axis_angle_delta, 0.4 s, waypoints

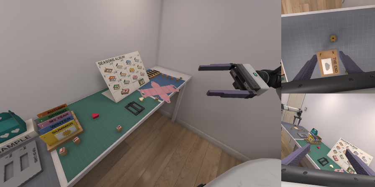R 353 -432 1083, 56 82 -8, 80 -51 32, 128. L 372 682 860, 0 0 -100, 91 42 0, 80. Base. Head -26 36. Camera 149 -38 1265, 73 -35 -58, -43 -90 0

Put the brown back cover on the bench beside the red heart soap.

right position: 0.0 0.0 0.0
left position: -0.4 -0.6 -3.2; rotation: -0.75 -0.51 0.41 0.4
